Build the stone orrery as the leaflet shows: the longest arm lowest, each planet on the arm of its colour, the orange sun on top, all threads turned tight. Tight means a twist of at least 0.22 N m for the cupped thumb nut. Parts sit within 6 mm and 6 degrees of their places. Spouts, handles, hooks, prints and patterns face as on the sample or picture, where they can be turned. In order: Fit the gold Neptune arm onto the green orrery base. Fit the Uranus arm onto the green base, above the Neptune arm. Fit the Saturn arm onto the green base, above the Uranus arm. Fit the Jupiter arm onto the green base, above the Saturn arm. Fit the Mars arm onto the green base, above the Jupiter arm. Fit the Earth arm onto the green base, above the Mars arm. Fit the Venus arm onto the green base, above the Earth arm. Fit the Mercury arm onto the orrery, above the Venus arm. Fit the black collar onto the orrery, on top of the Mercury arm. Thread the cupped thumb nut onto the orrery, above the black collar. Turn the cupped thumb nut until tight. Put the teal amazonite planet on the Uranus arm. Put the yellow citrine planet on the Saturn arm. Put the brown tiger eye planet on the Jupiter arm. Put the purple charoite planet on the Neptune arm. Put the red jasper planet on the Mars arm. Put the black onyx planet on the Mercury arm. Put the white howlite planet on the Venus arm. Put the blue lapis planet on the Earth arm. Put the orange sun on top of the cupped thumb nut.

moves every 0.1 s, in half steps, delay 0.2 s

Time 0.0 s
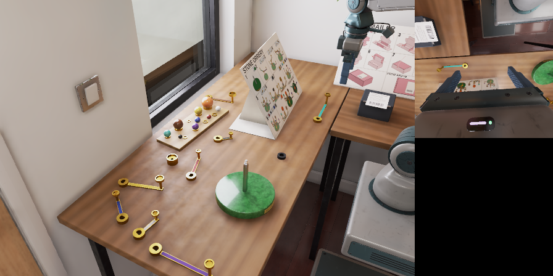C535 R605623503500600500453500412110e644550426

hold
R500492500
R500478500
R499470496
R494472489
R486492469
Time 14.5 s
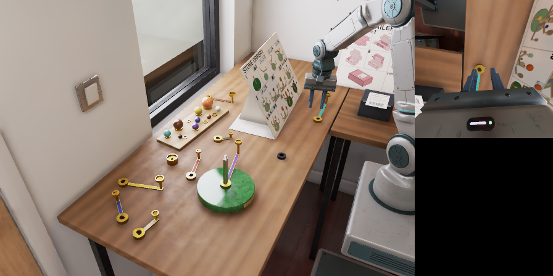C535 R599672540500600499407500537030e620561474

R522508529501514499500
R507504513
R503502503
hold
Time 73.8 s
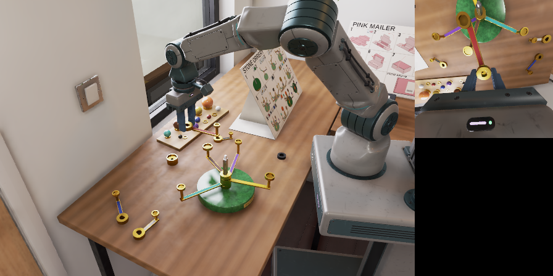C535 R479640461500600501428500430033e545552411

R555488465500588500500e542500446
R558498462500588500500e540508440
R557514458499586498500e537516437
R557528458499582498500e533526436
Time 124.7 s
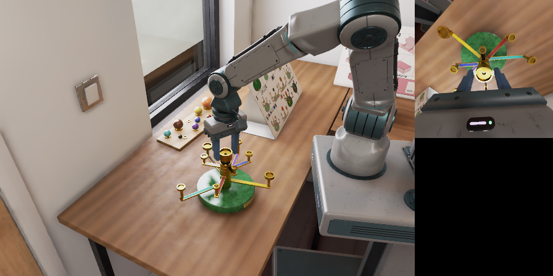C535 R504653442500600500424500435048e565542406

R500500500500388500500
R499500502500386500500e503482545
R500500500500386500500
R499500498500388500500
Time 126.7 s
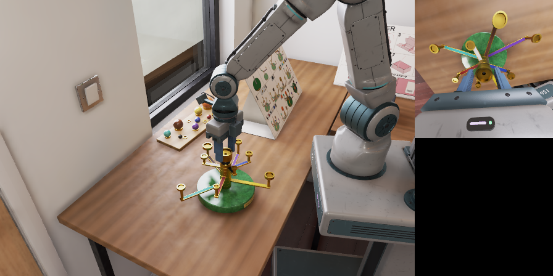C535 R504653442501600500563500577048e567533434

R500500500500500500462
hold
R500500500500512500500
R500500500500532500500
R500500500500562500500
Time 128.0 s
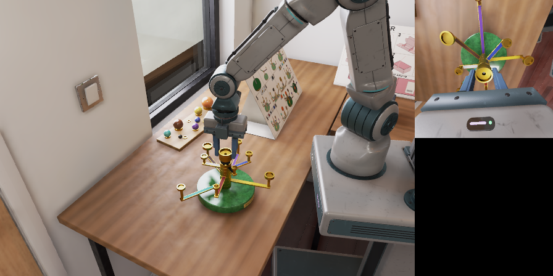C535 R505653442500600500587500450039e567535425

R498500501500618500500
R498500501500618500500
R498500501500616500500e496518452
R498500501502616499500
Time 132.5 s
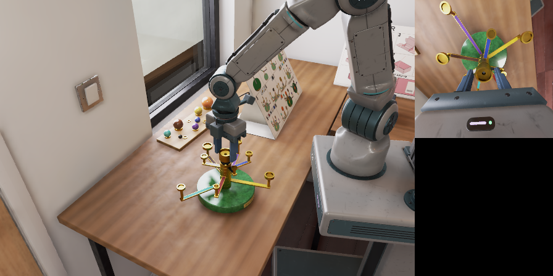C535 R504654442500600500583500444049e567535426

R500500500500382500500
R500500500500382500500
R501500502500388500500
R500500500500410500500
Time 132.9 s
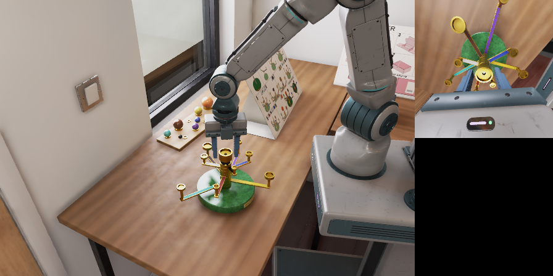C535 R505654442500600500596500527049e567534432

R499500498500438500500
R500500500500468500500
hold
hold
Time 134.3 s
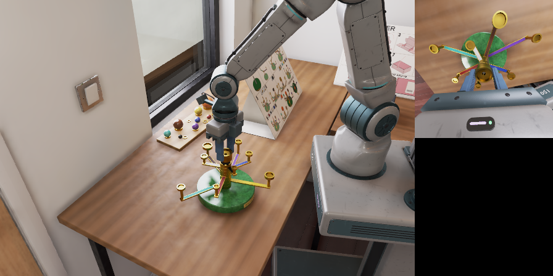C535 R504654442501600500565499576038e567533434

R500500500500602500500
R500500500500614500500
R500500500500618500500e499504473
R500500500500618500500
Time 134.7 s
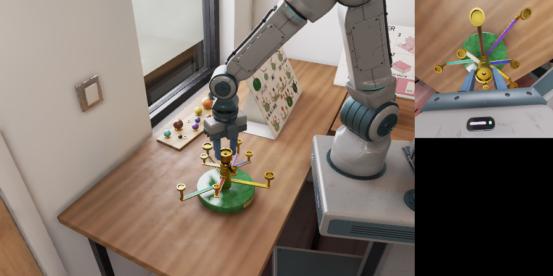C535 R505654442501600500597499524038e567534430

R500500500500616500500
R500500500500616500500e498506468
R500500500500618500500
R498500501500618500500
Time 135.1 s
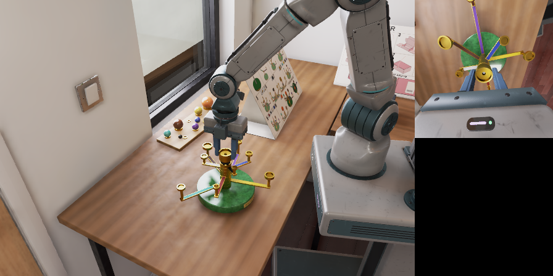C535 R505654442500600500581500441038e567535424

R498500501500616500500e497514457
R498500501500616500500
R499500502502618499500
R499500502502618499500e494522444
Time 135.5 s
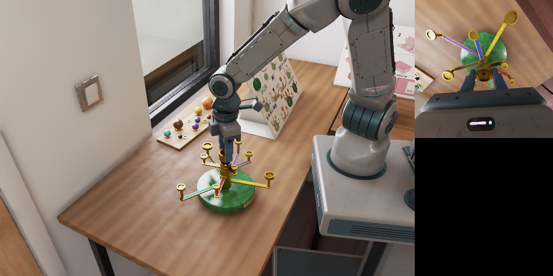C535 R505654442500600500508500400038e566538416

R499500502502616499500
R499500502502616499500e492532438
R499500502502618499500
R501500504502618499500e487542435
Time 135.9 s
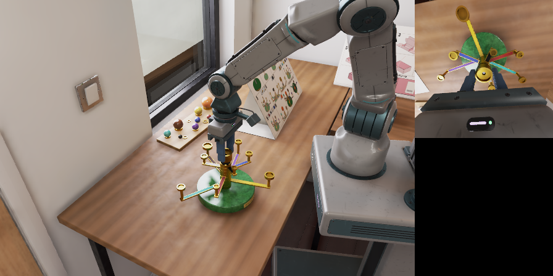C535 R505654441500600500429500429038e565543404

R501500504502618499500
R501500504502618499500
R501500504500616500500e485554442
R501500504500616500500
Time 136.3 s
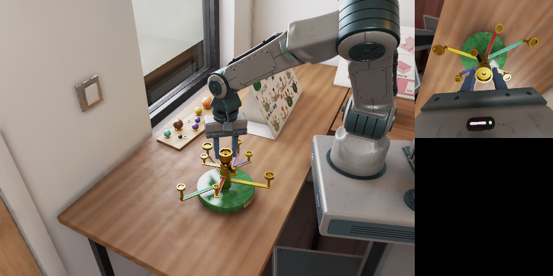C535 R504654441500600500400500509038e562552391

R501500504502614499500
R501500502502592499500
R501500502502562499500
R501500502500532500500
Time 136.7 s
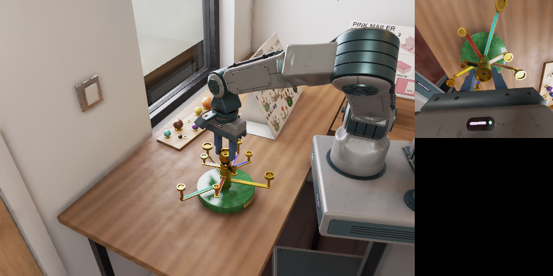C535 R504654441500600500440500580038e559562382

hold
R501500502500502500500
hold
R502500501500500500510
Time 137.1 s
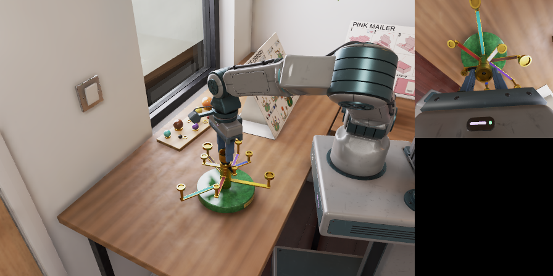C535 R504654441500600500457500590038e559564380

hold
hold
hold
R500500500500496500500
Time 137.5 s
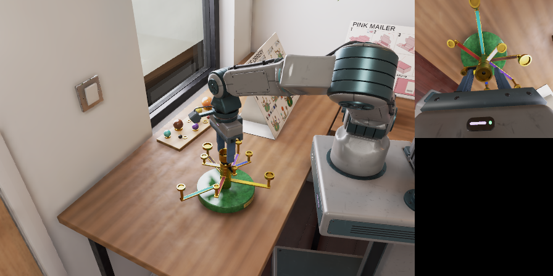C535 R504654442500600500457500591048e559564380

R500500500500478500500e501496502
R500500500500454500500
R500500500500424500500
R501500502500398500500
R501498502500386500500e515450548
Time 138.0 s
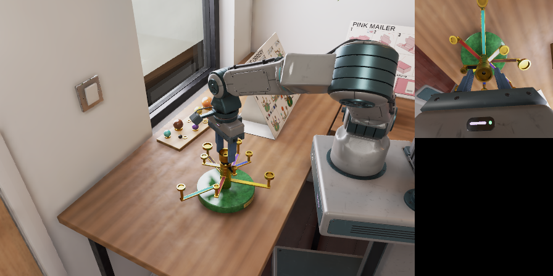C535 R504654441500600500437500578048e560560383

R501498502500382500500
R500500500500382500500
R500500500500384500500e512458555
R500500500500384500500
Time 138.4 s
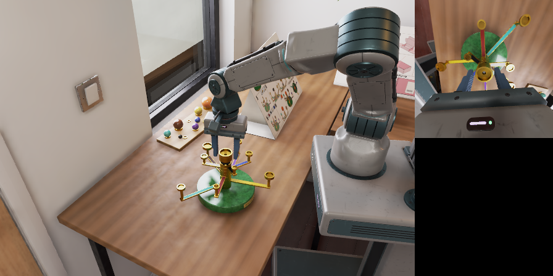C535 R505654442500600500400500505048e563549395

R500500500500384500500
R499498502500384500500e508468556
R499498502500384500500
R499500498500382500500
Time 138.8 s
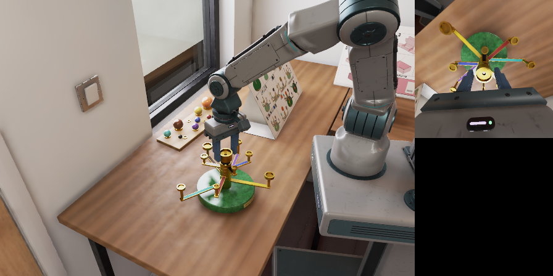C535 R505654442500600500431500427048e565541407

R500500500500382500500
R501500502500384500500e504484540
R500500500500384500500
R501500498500384500500
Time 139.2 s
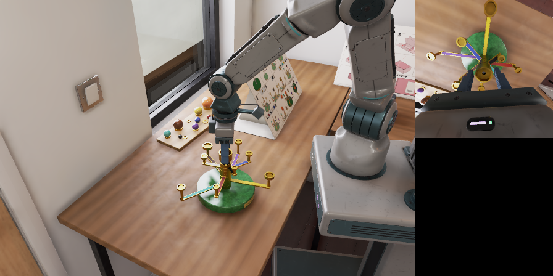C535 R504654442500600500511500401048e566537418

R500500500500384500500
R501500502500384500500e501494529
R500500500500384500500
R500500500500384500500
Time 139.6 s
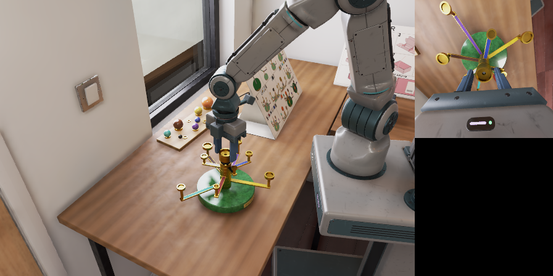C535 R505654442500600500583500444048e567535426

R500498500500384500500
R500498500500382500500
R500500500500386500500e500498516
R500500500500410500500
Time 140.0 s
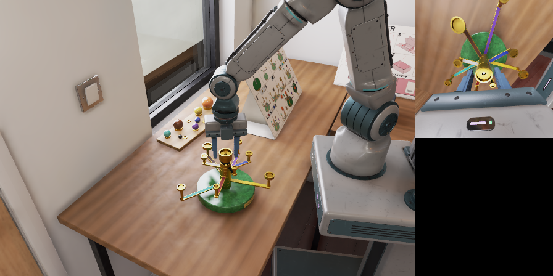C535 R505654442500600500596500527048e567534432

R500500500500438500500
R500500500500468500500
hold
R500500500500498500500
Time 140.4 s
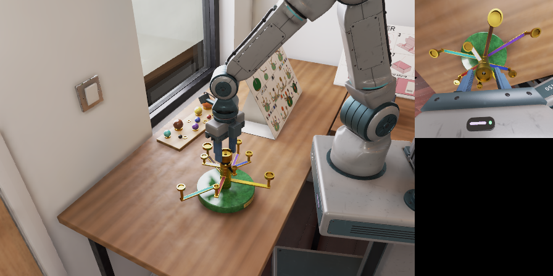C535 R505654442501600500565499576048e567533434

hold
hold
R500500500500502500460
R500500500500502500460
R500500500500500500462
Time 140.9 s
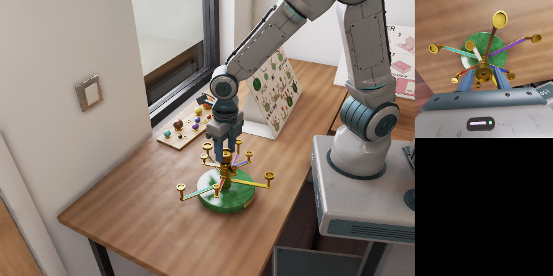C535 R505654442501600500563499578048e567533434

hold
R500500500500504500500
R500500500500522500500
R500500500500546500500
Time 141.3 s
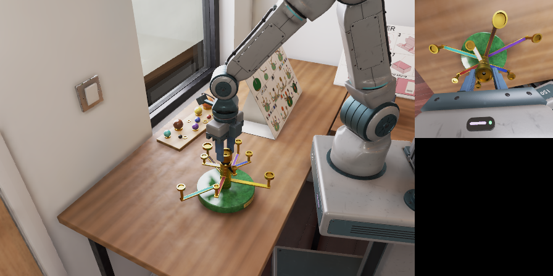C535 R504654442501600500564499577038e567533434

R500500500500576500500
R500500500500602500500e500502477
R500500500500614500500
R500500500500618500500
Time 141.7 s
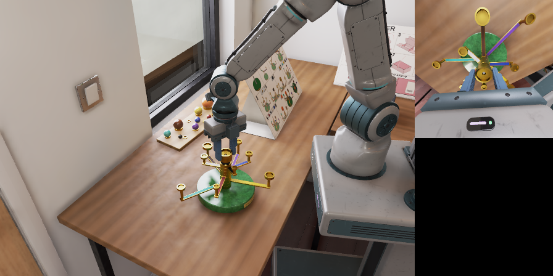C535 R505654442501600500594499534038e567534431

R500500500500618500500e499504473
R500500500500616500500
R500500500500616500500
R500500500500618500500e499510463
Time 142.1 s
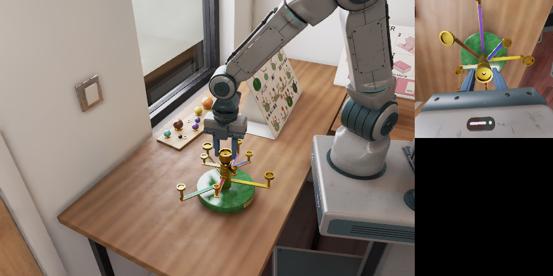C535 R505654442500600500587500450038e567535426

R500500500500618500500
R500500500500616500500
R500500500500616500500e494516454
R501500502502618499500
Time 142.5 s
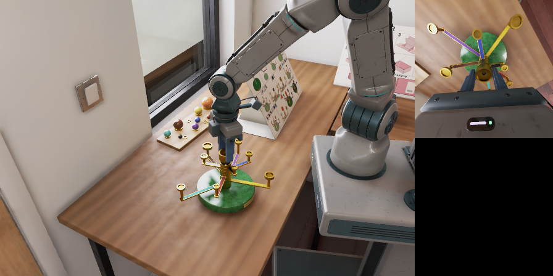C535 R505654442500600500518500402038e566537418

R501500502502618499500
R501500502502616499500e494528444
R501500502502616499500
R501500502502618499500e490538437
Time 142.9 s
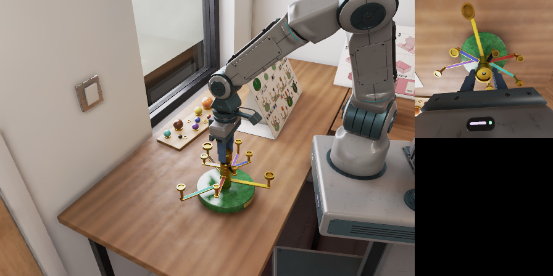C535 R505654441500600500437500422038e565541407

R501500504500618500500
R501500504502616499500e485546436
R501500504502616499500
R501500504502618499500
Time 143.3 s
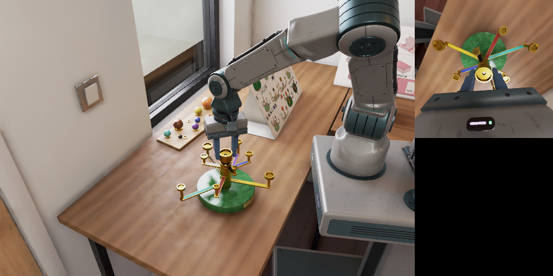C535 R504654441500600500400500498038e563549394

R501500504500618500500e483556444
R501500504500612500500
R501500504502590499500
R503500503501564498500
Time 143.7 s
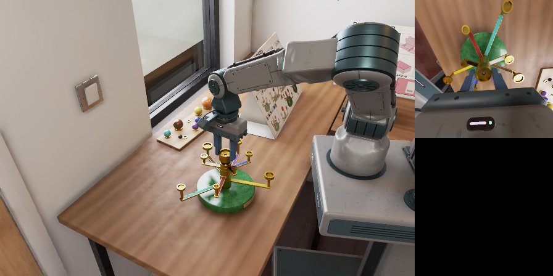C535 R504654441500600500433500574038e560560383

R502500501501534498500
hold
R502500501500500500500
hold
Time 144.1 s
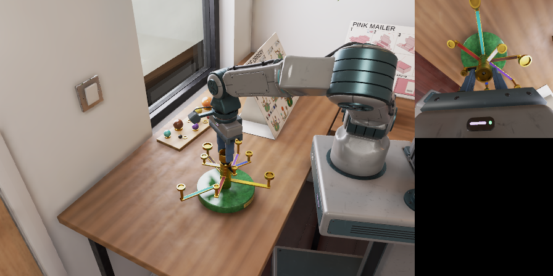C535 R504654441500600500458500591038e559564380

hold
R502500501500500500510
hold
hold
hold
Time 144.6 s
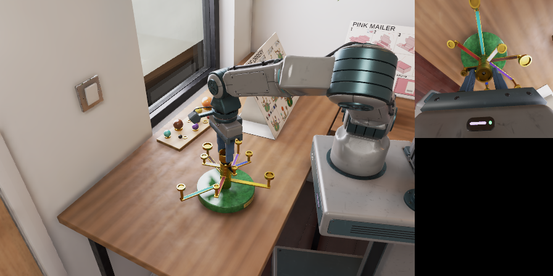C535 R504654441500600500458500591048e559564380

R500500500500496500500
R500500500500478500500
R501500502500454500500e504484514
R501500502500422500500
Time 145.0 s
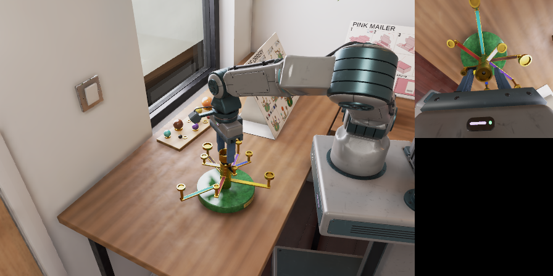C535 R504654441500600500455500589048e559563381

R500500500500398500500
R500498500500386500500
R501498502500382500500e513452550
R501500502500382500500
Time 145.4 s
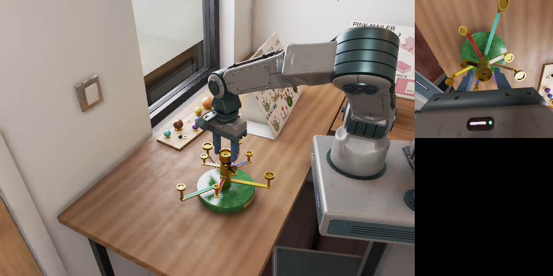C535 R505654441500600500412500547048e562554389

R500500500500384500500
R500500500500384500500
R500500500500384500500e510466555
R500500500500384500500
